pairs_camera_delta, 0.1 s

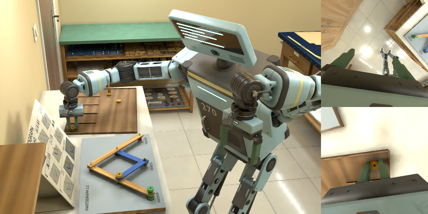R -432 103 2006, -1 88 47, -99 6 -14, 23. L 229 130 1198, -2 88 47, -61 -38 70, 110. Base. Camera 1067, 1 -88 -47

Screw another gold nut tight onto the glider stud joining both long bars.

R: position x=+2 y=-26 z=-20 rotation rx=+0.1 ry=-6.7 rz=-3.6 grip=-6 | L: position x=+0 y=+0 z=+0 | base forward=+0 left=+0 turn_left=+0.0
